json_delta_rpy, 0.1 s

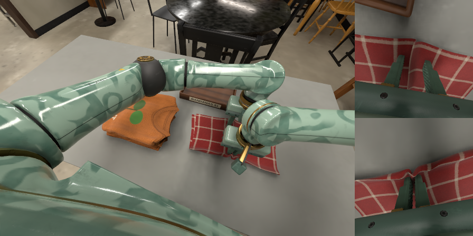R 385 -82 14, 7 1 -100, -7 100 0, 7. L 478 -72 15, -12 -1 -99, 7 -100 1, 34. Base. Camera 173 27 457, 49 21 -84, 39 -92 0

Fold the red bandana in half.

{"right": {"grip": 0.07}, "left": {"position": {"x": -0.5, "y": 0.2, "z": 0.0}, "rotation": {"roll": 0.0, "pitch": 0.2, "yaw": 0.0}}}
